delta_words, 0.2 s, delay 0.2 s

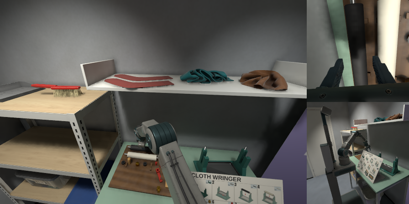R -72 692 673, 5 93 37, -13 37 -92, 53. Base. Camera 807, 0 42 91, 100 0 0

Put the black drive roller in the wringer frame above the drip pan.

R left 5 down 16 away 9 tipaway 0 B500500500
